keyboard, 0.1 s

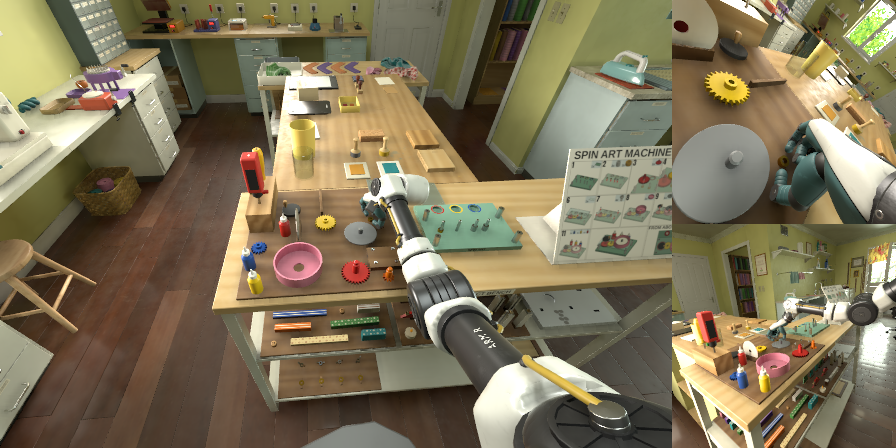R 110 613 667, -4 100 6, -51 -7 86, 15, tips 17 26 105, 17 68 108, 7 43 74, -10 40 66, -22 39 60. Base. Head -23 42. Camera 617, 0 69 73, 100 0 0

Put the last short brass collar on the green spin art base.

-
